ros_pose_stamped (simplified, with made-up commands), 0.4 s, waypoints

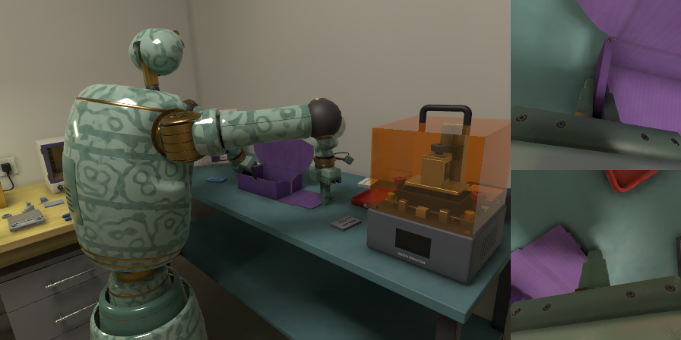R 578 -229 16, -2 -3 -100, -19 -98 3, 0. L 543 135 27, 59 9 -80, 15 -99 -1, 9. Base. Camera -166 -934 435, 53 80 -28, 82 -57 -7
right_pose: {position: {x: 0.5784, y: -0.2290, z: 0.0155}, orientation: {x: 0.995, y: -0.098, z: -0.006, w: 0.013}}
right_gripper: {position: 0.0000}
left_pose: {position: {x: 0.5427, y: 0.1349, z: 0.0265}, orientation: {x: -0.946, y: -0.068, z: -0.314, w: 0.027}}
left_gripper: {position: 0.0092}
base: {forward: 0.0000, left: 0.0000, turn_left: 0.000}

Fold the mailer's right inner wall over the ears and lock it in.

right_pose: {position: {x: 0.5765, y: -0.2154, z: 0.0486}, orientation: {x: 0.994, y: -0.097, z: 0.002, w: -0.056}}
right_gripper: {position: 0.0002}
left_pose: {position: {x: 0.5436, y: 0.1354, z: 0.0239}, orientation: {x: -0.946, y: -0.067, z: -0.317, w: 0.029}}
left_gripper: {position: 0.0064}
